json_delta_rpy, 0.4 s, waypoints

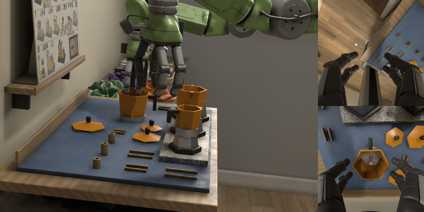R 553 -130 952, 0 0 -100, 0 100 0, 97, tips 18 -56 147, 18 56 146, -18 56 146, -18 -56 147. L 438 400 1085, 0 0 -100, 57 -82 0, 61, tips 18 38 146, 18 -38 147, -18 -38 147, -18 38 147. Base. Camera 343 1446 1329, 8 -96 -26, -99 -10 8

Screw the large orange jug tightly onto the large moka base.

{"right": {"position": {"x": 2.8, "y": 0.9, "z": -27.6}, "rotation": {"roll": 0.2, "pitch": 0.1, "yaw": 0.0}, "grip": 0.76, "thumb": {"thumb_x": 0.0, "thumb_y": 0.5, "thumb_z": -0.1}, "index": {"index_x": 0.0, "index_y": -0.2, "index_z": -0.1}, "middle": {"middle_x": 0.0, "middle_y": -0.4, "middle_z": -0.1}, "ring": {"ring_x": 0.0, "ring_y": 0.4, "ring_z": -0.1}}, "left": {"position": {"x": -0.1, "y": 0.0, "z": 0.1}, "thumb": {"thumb_x": 0.0, "thumb_y": -0.2, "thumb_z": 0.0}, "index": {"index_x": 0.0, "index_y": -0.6, "index_z": 0.0}, "middle": {"middle_x": 0.0, "middle_y": -0.4, "middle_z": -0.3}, "ring": {"ring_x": 0.0, "ring_y": -0.3, "ring_z": 0.0}}, "base": {"forward": 0.0, "left": -0.1, "turn_left": 0.0}}
